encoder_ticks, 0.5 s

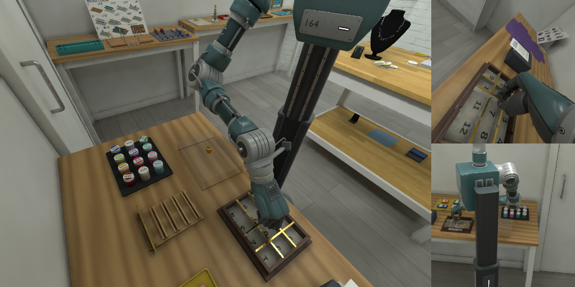R joints 28 22 -65 95 35 -53 -6, 430 84 59, 4 -5 -100, 42 91 -2, 0, tips 14 40 124, 24 54 126, 6 55 125, -10 40 61, -20 38 55. Torso joints 901. Base. Camera 735 96 586, -61 -38 -69, -56 83 4
2370,2302,1310,3131,2444,1449,1982,0,14,40,124,24,54,126,6,55,125,-10,40,61,-20,38,55,901,0,0,2048

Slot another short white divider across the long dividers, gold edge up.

2370,2304,1314,3117,2476,1457,1974,0,17,53,119,22,47,123,6,49,123,-10,40,61,-20,38,55,901,0,0,2048
